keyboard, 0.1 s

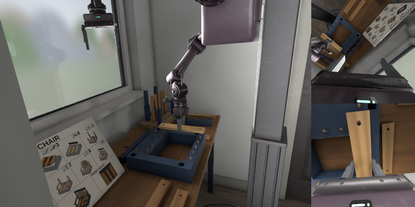R 112 424 938, 0 100 0, 42 0 91, 50. L -219 -28 799, 0 100 0, -97 0 -23, 110. Base. Camera 546, -2 29 96, 100 7 0

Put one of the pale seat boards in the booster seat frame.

R> a1 f8 s1 x10
